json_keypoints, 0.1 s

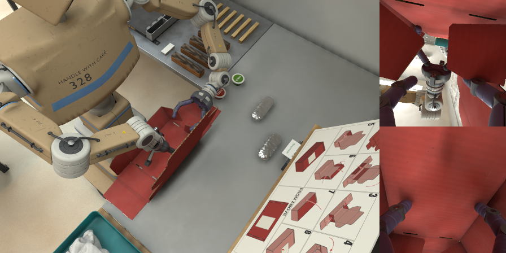R 355 18 18, -7 30 -95, -97 -22 0, 94, tips 0 -55 146, 0 56 146. L 370 127 93, 3 -99 -12, 97 6 -22, 68, tips 0 38 146, 0 -46 147. Base. Camera 736 -281 1070, -30 37 -88, 77 63 -1
{"right": {"points": [363.8, -18.5, 132.5, 411.0, 30.5, 18.4, 299.7, 5.1, 18.5], "thumb": [0.0, -54.8, 146.4], "index": [0.0, 55.9, 146.3]}, "left": {"points": [366.6, 246.4, 106.7, 413.1, 129.7, 83.1, 327.5, 124.8, 102.1], "thumb": [0.0, 38.4, 146.1], "index": [0.0, -46.1, 146.6]}, "base": [0.0, 0.0, 0.000]}

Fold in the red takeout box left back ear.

{"right": {"points": [365.7, -20.2, 126.5, 411.2, 27.1, 11.8, 303.3, 3.5, 12.5], "thumb": [0.0, -57.5, 146.5], "index": [0.0, 49.8, 147.4]}, "left": {"points": [366.8, 248.6, 100.9, 412.2, 131.2, 74.9, 322.7, 127.9, 97.0], "thumb": [0.0, 43.4, 146.1], "index": [0.0, -45.6, 146.5]}, "base": [0.1, 0.0, 0.000]}
